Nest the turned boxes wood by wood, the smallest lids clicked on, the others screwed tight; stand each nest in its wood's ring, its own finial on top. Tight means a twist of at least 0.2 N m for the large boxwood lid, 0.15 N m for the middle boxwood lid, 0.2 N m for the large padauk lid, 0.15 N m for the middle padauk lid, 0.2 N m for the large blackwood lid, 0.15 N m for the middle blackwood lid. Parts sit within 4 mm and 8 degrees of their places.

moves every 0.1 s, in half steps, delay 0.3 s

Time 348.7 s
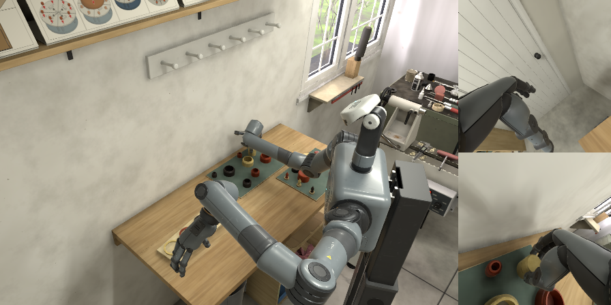C537 R539808675501600501520498598033t517521623i526571624m506571624r486543556e598770587 L476735435501600500575499566096t517513622i529394623m506393625r482393621e548690380

R504496499498396501500
R506496498500386503500t503538487m500483494
R503496500500386503500
R501498502498388501500
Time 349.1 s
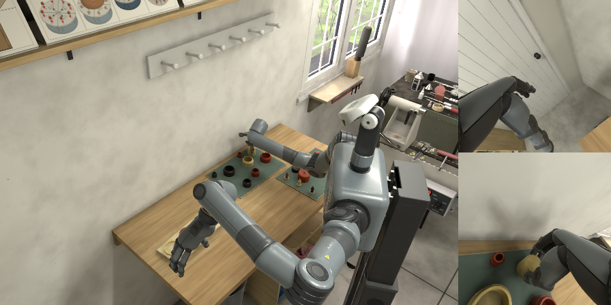C537 R538807674502600501483499599034t518521624i526571624m506570624r486543556e605771588 L476735435501600500575499566096t517513622i529394623m506393625r482393621e548690380

R501498502498388501500
R501496502498390504500
R501494502498400504500
R501494502498412501500
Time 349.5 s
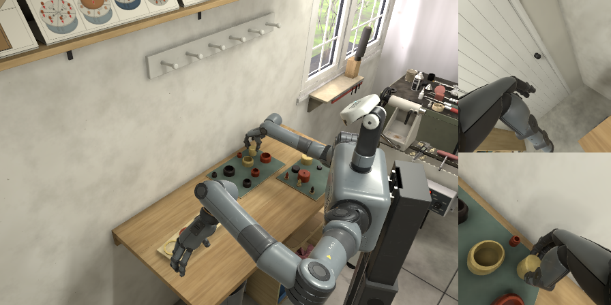C537 R539808674503600501414502552034t516521624i526571624m506571624r486543556e620765596 L476735435501600500575499566096t517513622i529394623m506393625r482393621e548690380

R500496503498418501500
R498502501498442501500
R499508498498476501500
R502512499500514500500
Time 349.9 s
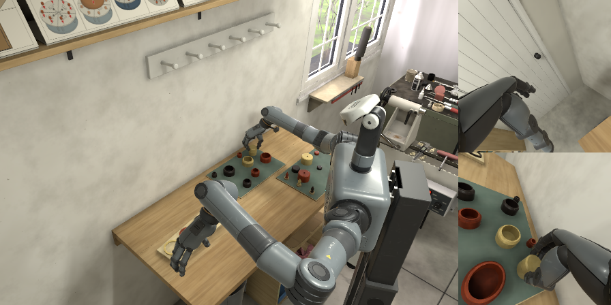C537 R540807675502600502402502482034t516521624i526571624m506571624r486543556e613752607 L476735436501600500575499566096t517513622i529394623m506393625r482393621e548690380

R502510499500548500500
R503510497500568500500
R502510499499582498500e578558462
R500510497499594498500t507537487e563558454
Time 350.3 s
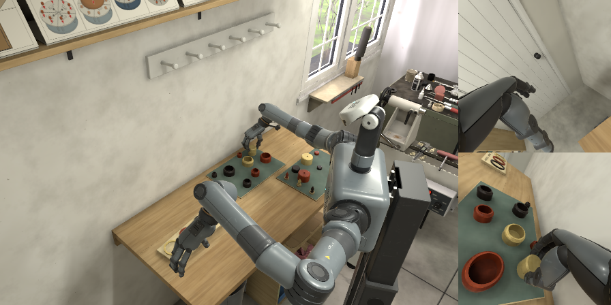C537 R540808675501600502404501474034t516521623i526571624m506571624r486543556e604747609 L476735435501600500575499566096t517513622i529394623m506393625r482393621e548690380

R500510497500602500500e542556450
R500510497501606502500e511556447
R497510497501610502500
R497510497500612500500
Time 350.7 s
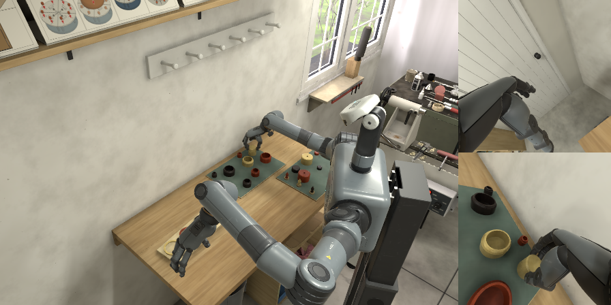C537 R539808675502600501407501536034t516521623i526571624m506571624r486543556e620758602 L476735435501600500575499566096t517513622i529394623m506393625r482393621e548690380

R497510497500614500500
R496510498502616499500
R496506498502602499500
R497498497502558499500
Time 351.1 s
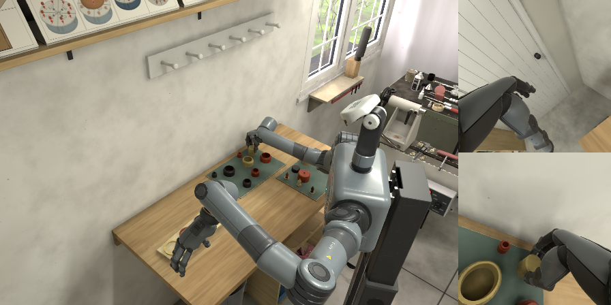C537 R539808675501600501463500593034t517521624i526571624m506571624r486543556e616769592 L477735435501600500575499566096t517513622i529394623m506393625r482393621e548690380

R500492500502504499500
R503494503500446500500
R506496501500404500500e588502513
R506496498501390502500
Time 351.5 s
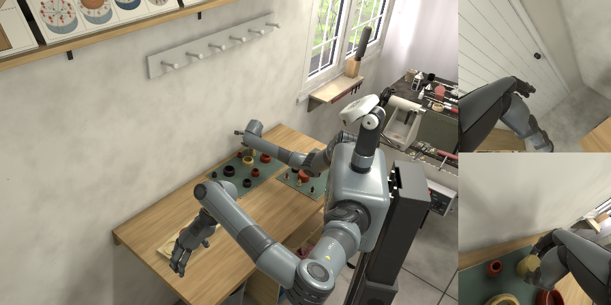C537 R539808674501600501519499598034t518521624i526571624m506571624r486543556e600770588 L476735435501600500575499566096t517513622i529394623m506393625r482393621e548690380

R503496497500388503500
R500496500498388501500
R498496501498392501500
R500496503498396501500
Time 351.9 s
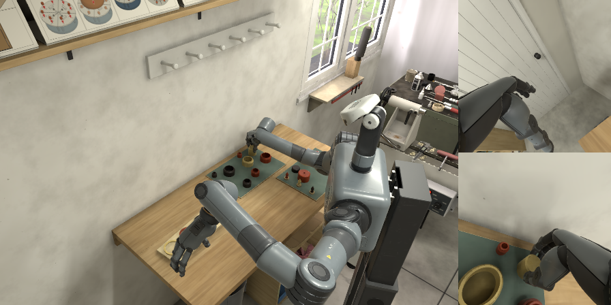C537 R539808674502600501451500587034t518521624i526571624m506570624r486543556e614770591 L477735435501600500575499566096t517513622i529394623m506393625r482393621e548690380

R503496503497398503500
R501494502497406503500
R500494500500416503500
R498496501498426501500
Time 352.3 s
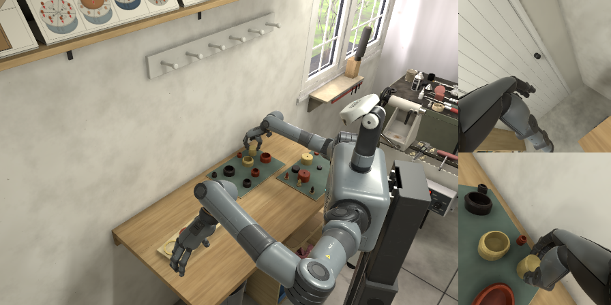C537 R540808675503600502401502515034t518521624i526571624m506570624r486543556e619756604 L476735435501600500575499566096t517513622i529394623m506393625r482393621e548690380

R500504500498456501500
R500510500498490501500t503538486
R502510499499528498500
R502510499499558498500
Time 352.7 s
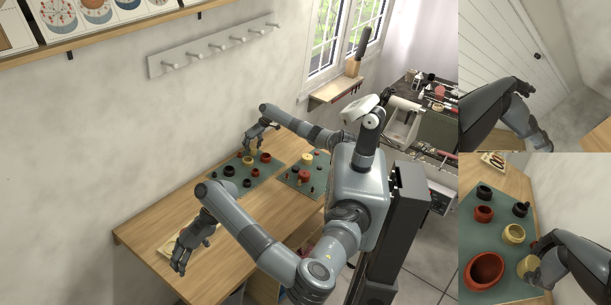C537 R540808675501600502406501465034t518521624i526571624m506570624r486543556e603745610 L476735435501600500575499566096t517513622i529394623m506393625r482393621e548690380

R500510497500572500500e576570461
R502510499500584500500e562574449
R500510500500598500500e548566445
R499510498500606500500e526560443
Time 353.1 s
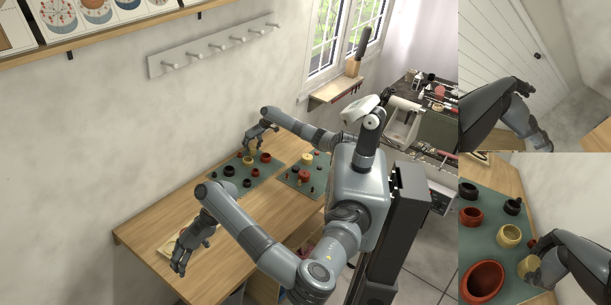C537 R540808675501600502400501491034t516521623i526571624m506571624r486543556e610750608 L477735435501600500575499566096t517513622i529394623m506393625r482393621e548690380

R499512498500610500500e494556443
R499512498501586502500t507537487
R499510498503542500500
hold
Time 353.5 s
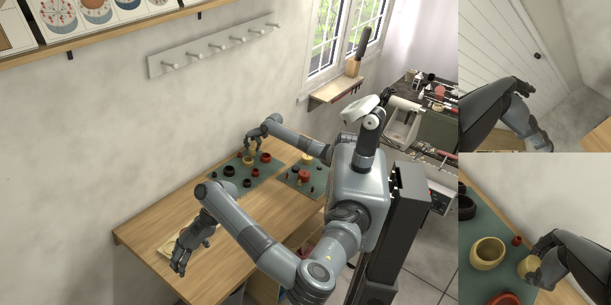C537 R539808675501600501420500560033t515521623i526571624m506571624r486543556e620764597 L476735435501600500575499566096t517513622i529394623m506393625r482393621e548690380

hold
R500514500497518500500
R499516498497532500500
R499518498499538498500
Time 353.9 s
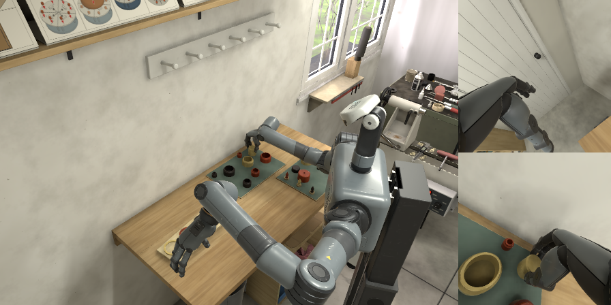C537 R539808675501600502440499580034t516521623i526571624m506571624r486543556e617769592 L476735435501600500575499566096t517513622i529394623m506393625r482393621e548690380

R499520498499538498500
R500522500499538498500
R500524500499540498500
R500524500499540498500
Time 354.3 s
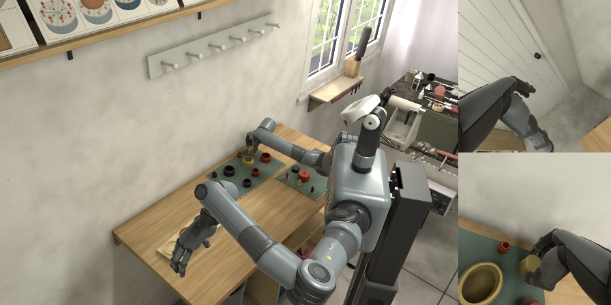C537 R539808674501600502459499591034t516521623i526571624m506571624r486543556e613771590 L477735435501600500575499566096t517513622i529394623m506393625r482393621e548690380

R500526500497540500500t506538486m500481493
R500526500497540500500
R500528500499538498500
R503528500499528498500
